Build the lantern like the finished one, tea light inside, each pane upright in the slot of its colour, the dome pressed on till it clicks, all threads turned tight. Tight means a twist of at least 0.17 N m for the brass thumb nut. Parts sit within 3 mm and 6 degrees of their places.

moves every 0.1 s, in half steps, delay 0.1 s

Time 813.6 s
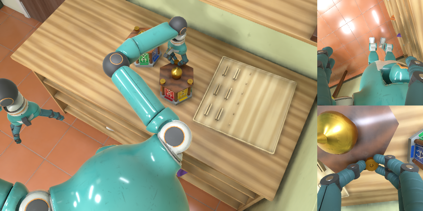C563 R514776447500600500422500562013t500485645i512514646m488516646e457712398 L396719344500600499588501547126t500575645i512426647m488426647e337686305

R501500502500506500500
R498500501500506500500
R499500503500506500500
hold
Rt500519491i500487495m500485494
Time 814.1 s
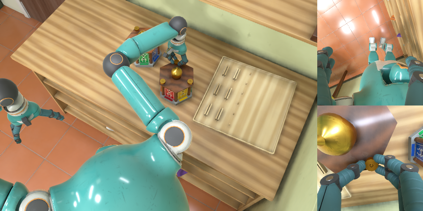C563 R514776447500600500424501565013t500484645i512514646m488516646e457712398 L396719344500600499588501547126t500575645i512426647m488426647e337686305

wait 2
R501500502502500499500t500510496i500493497m500492497
Rt500499500i500499500m500499500e499492498
R501500502500498500500t500498500i500501500m500501500
R501500502500496500500t500498500i500503500m500503500
R501498502500492500500t500497500i500504500m500504500
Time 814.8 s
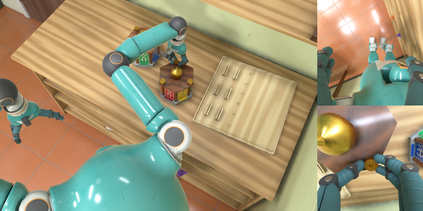C563 R514776448501600500423500563017t500481645i512515646m488517646e457711398 L396719344500600499588501547126t500575645i512426647m488426647e337686305

R500496500500490500500t500493500i500509500m500509500
R500492500500490500500t500483500i500520500m500516500
R500488500500492500500t500477500i500526500m500523500
R500484500i500520500
R500480500t500489500i500511500
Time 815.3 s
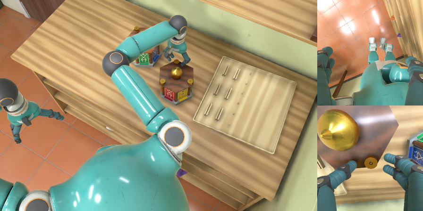C563 R514773448501600500418500557065t500458645i512541646m488540646e457709398 L396719344500600499588501547126t500575645i512426647m488426647e337686305

R500470500500508500500m500505500
R497460499500520500500
R484448500500544500500
R471442503500564500500
R460454503498570501500
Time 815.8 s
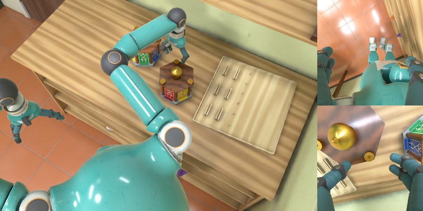C563 R510761448501600500445500583070t500456645i512543646m488543646e456705396 L396719344500600499588501547126t500575645i512426647m488426647e337686305

R454474504498568501500
R449506504500568500500
R446532503500572500500e470530480
R445546502500578500500e474530483
R448548502500576500500
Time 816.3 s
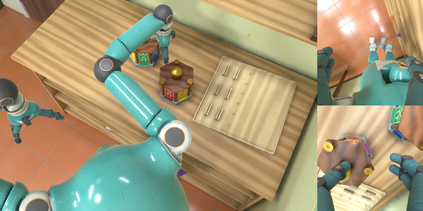C563 R495766449501600500509500600070t500456645i512543646m488543646e449710391 L396719344500600499588501547126t500575645i512426647m488426647e337686305

R459540501500560500500
R472526500500542500500
R487512501501522502500
hold
hold
